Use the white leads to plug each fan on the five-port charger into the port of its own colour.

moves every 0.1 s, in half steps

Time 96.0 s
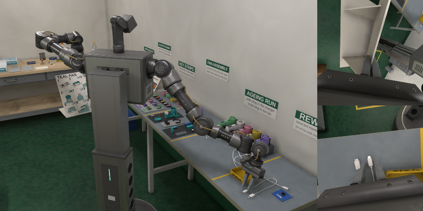C522 R613740550471594481444500583025e563672597 L369648752528587458548450428002e312579732

R500526500
R500520500
hold
hold
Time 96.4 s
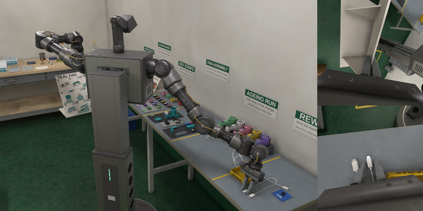C522 R614744550472594481444500583025e565671597 L369648752528586458548450428002e312579732

R500502500500500500475
hold
hold
hold
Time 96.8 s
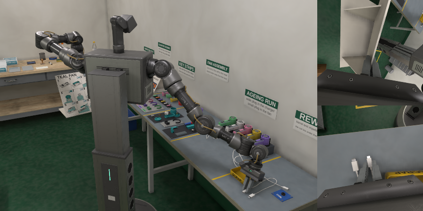C522 R614744550472594481444500583012e564671597 L369648752528586458548450428002e312579732

hold
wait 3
R501480499499500499500
R501456501497496497500
R501440510492484491500
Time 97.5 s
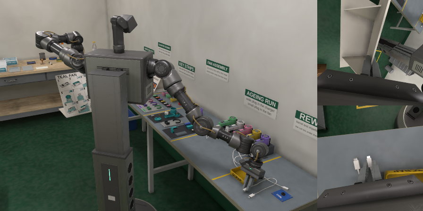C522 R614739550473594480443502582012e561673597 L370647752528587458548450428002e312579732

R500434520487472487500
R500426528482460482500
R503412537478450474500
R505400542475444472500e404536494
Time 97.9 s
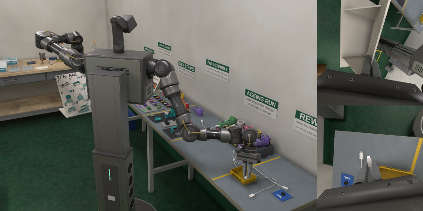C522 R614723556495593463425521562012e543683595 L370648752528587458548450428002e312579732

R507390550472438469500
R508388557470432470500
R511398571472426474500
R514416585475422483500
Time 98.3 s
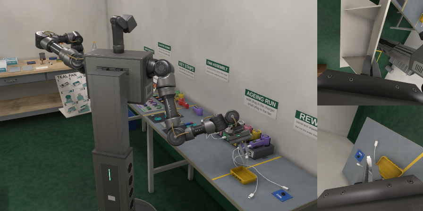C522 R616700569536580452413547513012e526688596 L369648752528587458548450428002e312579732

R516442602477418497500
R519468613477416508500
R519488619474416514500
R518498620473418515500e534518660
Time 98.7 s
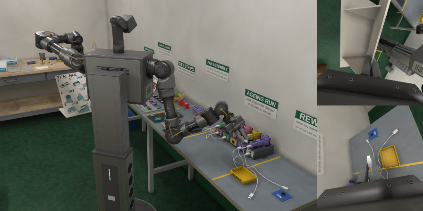C522 R619692592558575469422541453012e527697624 L370648752528587458548450428002e312579732

R518500620472418511500e534502660
R515502617473420507500
R515508617472418505500
R516520613470420507500
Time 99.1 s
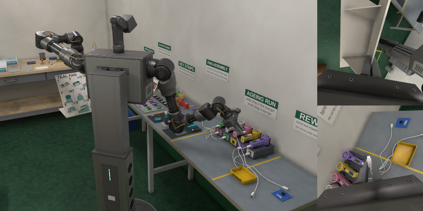C522 R622692618566575492463523410012e534695658 L369648752528587458548450428002e312579732

R515546603472420514500
R511572588477426522500
R509592569481434530500
R508600554481442532500
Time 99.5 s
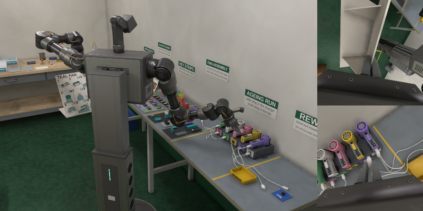C522 R625707638552584512516504401012e536692667 L369648752528586458548450428002e312579732

R505592540483452531500
R505574531489464525500
R511550523493478516500
R514528514496490507500
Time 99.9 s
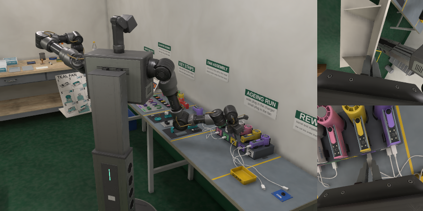C522 R627723645532594515542500409012e539694658 L370648752528587458548450428002e312579732

R508510506
R501502501
hold
hold
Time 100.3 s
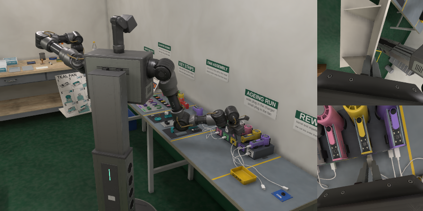C522 R628724646531594515543500410012e539694657 L369648752528587458548450428002e312579732

R500500500500498500500
hold
R504500501
R508502503
